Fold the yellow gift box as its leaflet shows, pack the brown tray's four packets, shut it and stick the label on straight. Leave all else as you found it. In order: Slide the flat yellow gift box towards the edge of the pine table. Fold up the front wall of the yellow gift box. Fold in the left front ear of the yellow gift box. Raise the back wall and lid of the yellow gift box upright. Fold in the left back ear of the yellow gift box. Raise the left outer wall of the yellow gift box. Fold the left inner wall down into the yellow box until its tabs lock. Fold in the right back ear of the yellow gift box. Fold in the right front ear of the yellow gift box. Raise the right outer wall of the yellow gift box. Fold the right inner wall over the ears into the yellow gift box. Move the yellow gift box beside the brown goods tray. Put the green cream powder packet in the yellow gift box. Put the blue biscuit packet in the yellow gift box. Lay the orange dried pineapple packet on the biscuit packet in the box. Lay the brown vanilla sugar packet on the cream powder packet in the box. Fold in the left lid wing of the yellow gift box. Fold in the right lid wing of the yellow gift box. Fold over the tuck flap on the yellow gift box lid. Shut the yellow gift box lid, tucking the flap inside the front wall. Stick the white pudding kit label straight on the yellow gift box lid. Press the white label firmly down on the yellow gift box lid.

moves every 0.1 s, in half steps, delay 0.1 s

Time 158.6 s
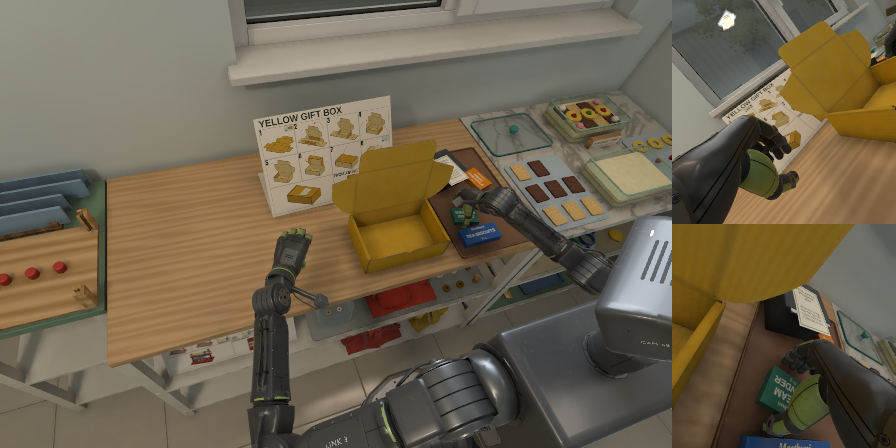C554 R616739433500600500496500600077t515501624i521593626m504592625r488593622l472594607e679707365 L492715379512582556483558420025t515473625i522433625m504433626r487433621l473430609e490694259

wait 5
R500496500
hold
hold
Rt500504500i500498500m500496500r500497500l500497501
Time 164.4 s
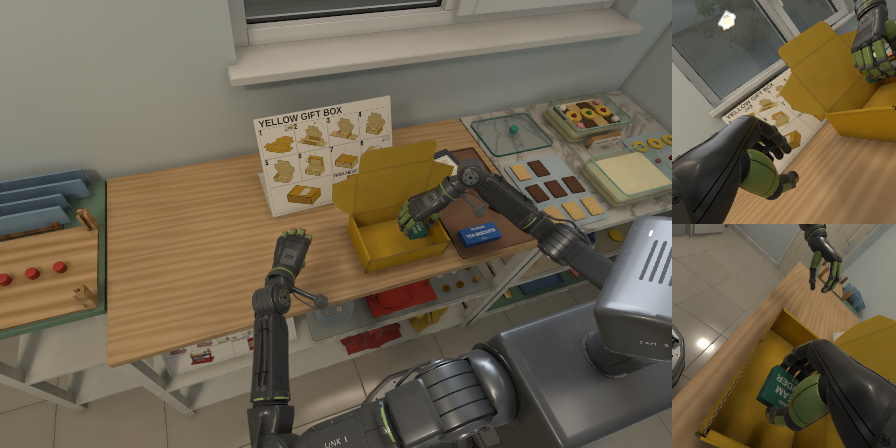C554 R573726405500600500405500469050t515513625i521578625m504578625r487577621l473575609e658696379 L492715379512582556483557420025t515473625i522433625m504433626r487433621l473430609e490694259

R506552499
R504544499
R502530500
R502514500
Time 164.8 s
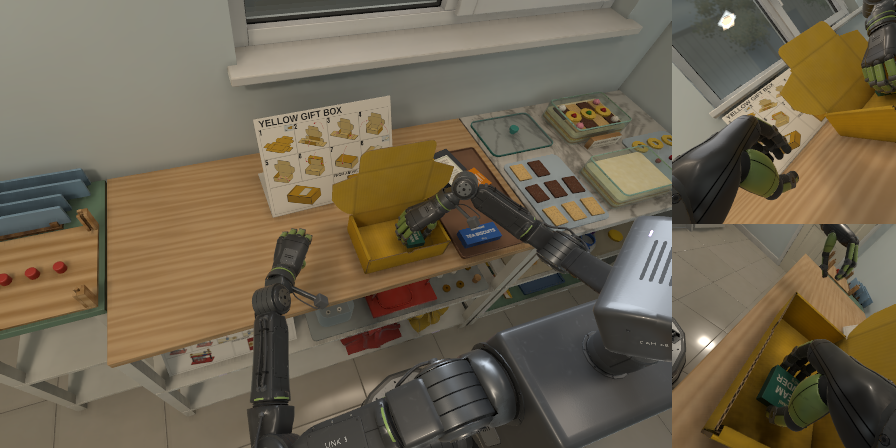C554 R574737406500600500405500469050t515513625i521578625m504578625r487577621l473575609e658700376 L492715379512582556483558420025t515473625i522433625m504433626r487433621l473430609e490694259

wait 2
Rt499510499i500495500m500498500r501499500
Rt500503500i500498500m500499500r500499500
Rt500499500i500501500m500501500r500501500l500501500
Rt500497500i500503500m500503500r500503500l500504500
Rt500495500i500505500m500505500r500505500l500506500
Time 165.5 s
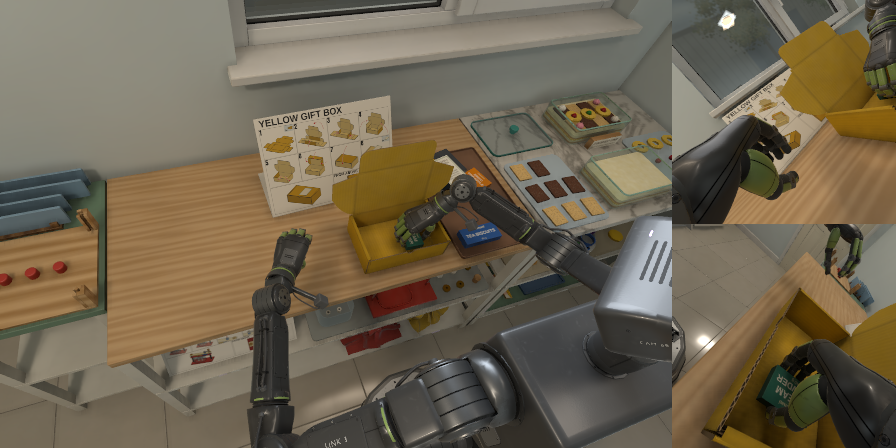C554 R574739406500600500405500469053t515512625i521580626m504579625r487578622l472576609e658700375 L492715379512582556483558420025t515473625i522433625m504433626r487433621l473430609e490694259

Rt500492500i500508500m500508500r500510500l500511500
Rt500495500i500506500r500508500
Rt500498500l501505500
R502490500
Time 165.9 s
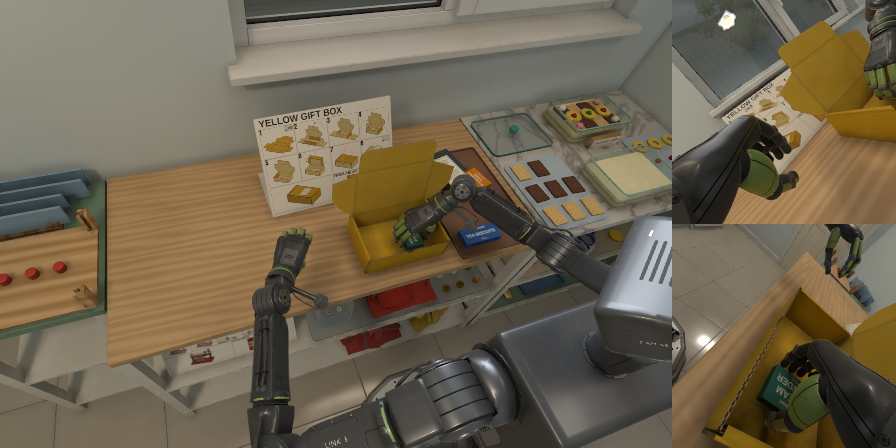C554 R574740406500600500405500469067t515505625i521588626m504587625r487588622l472588609e658700375 L492715379512582556483558420025t515473625i522433625m504433626r487433621l473430609e490694259

R502454500t500501500l500502499
R506416499500504500500
R520410499500522500500
R536426501498542500500
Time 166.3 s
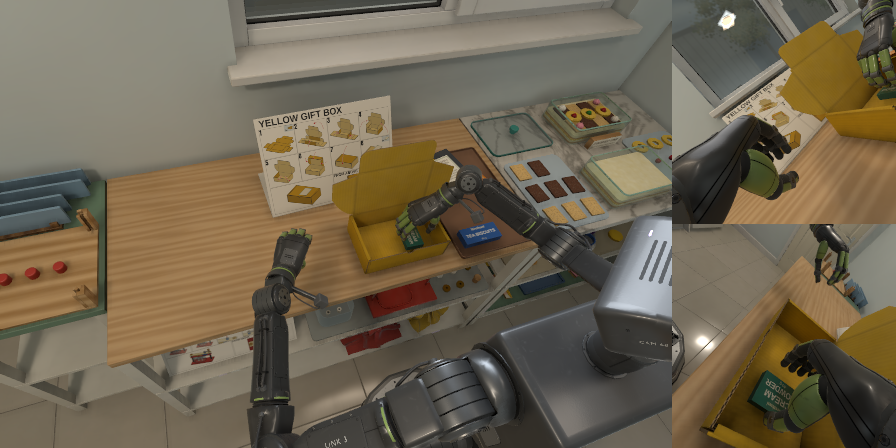C554 R575728406500600501404500472067t515506625i521588626m504588625r487588622l473587610e659698377 L492715379512582556483558420025t515473625i522433625m504433626r487433621l473430609e490694259

R555454507498554500500
R568476509500558500500
R576490510500560500500
R576496510500560500500
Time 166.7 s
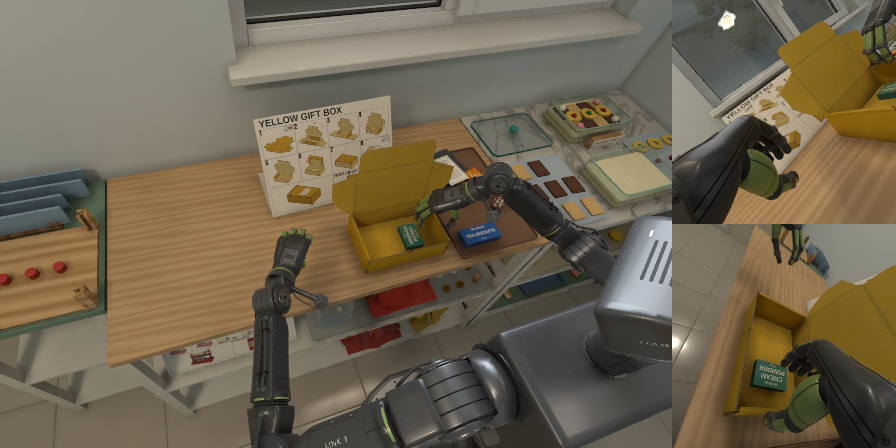C554 R587719408500600500401500513067t515506625i521588626m504588625r487588622l473587610e672698376 L492715379512582556482558420025t515473625i522433625m504433626r487433621l473430609e490694259

R576498510500560500500
R576498510500562500500
R576498510500562500500
R576500510498560500500
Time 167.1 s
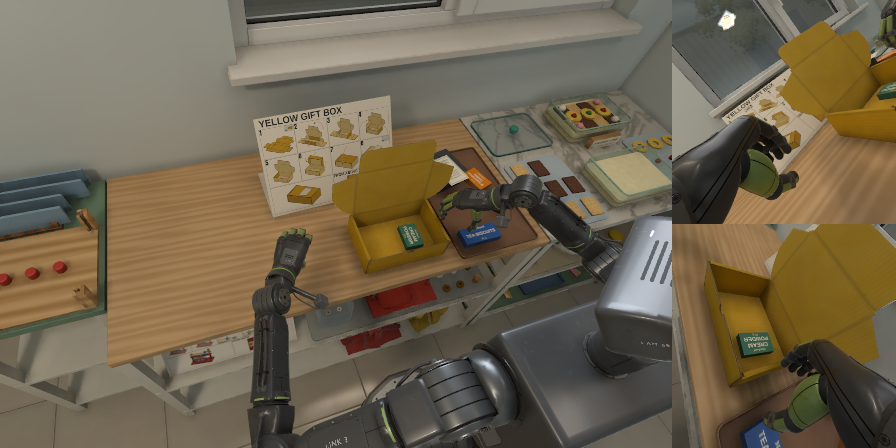C554 R604719410500600501417500556067t515506625i521588626m504588625r487588622l473587610e686700369 L492715379512582556483558420025t515473625i522433625m504433626r487433621l473430609e490694259

R576500510498560500500
R576500510500560500500
R574510511500558500500
R566518510500552500500
